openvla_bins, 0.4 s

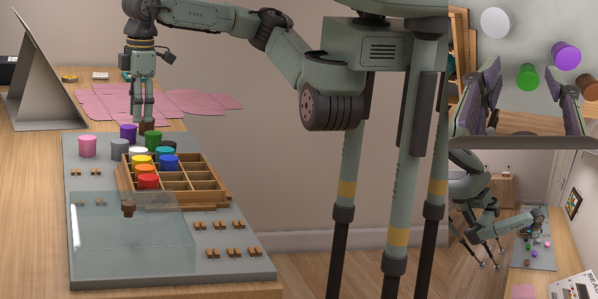R -200 -89 1742, -6 95 30, -39 -30 87, 56. Base. Camera 576, 6 -95 -30

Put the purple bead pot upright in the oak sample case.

107 128 174 126 158 137 120 128 128 128
